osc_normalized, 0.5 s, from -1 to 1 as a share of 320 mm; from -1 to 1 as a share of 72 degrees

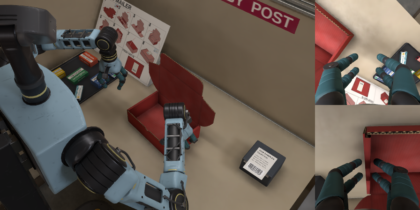R 473 -130 861, 26 0 -96, 1 100 0, 24, tips 18 -20 130, 19 21 131, -19 18 130, -19 -19 130. L 398 211 966, 0 0 -100, -64 76 0, 40, tips 18 28 131, 19 -28 131, -19 -28 131, -19 28 131. Base. Camera -88 -618 1919, 43 49 -76, 75 -66 0

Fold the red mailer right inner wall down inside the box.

[-0.039, -0.060, 0.076, -0.002, 0.129, -0.002, 0.50, 0.003, -0.010, 0.003, 0.000, 0.013, 0.004, 0.000, 0.013, 0.004, 0.000, -0.012, 0.004, 0.000, 0.001, 0.000, 0.000, 0.000, 0.000, 0.29, 0.000, 0.000, 0.000, 0.000, 0.000, 0.000, 0.000, 0.000, 0.000, 0.000, 0.000, 0.000, 0.000, 0.000, 0.000]
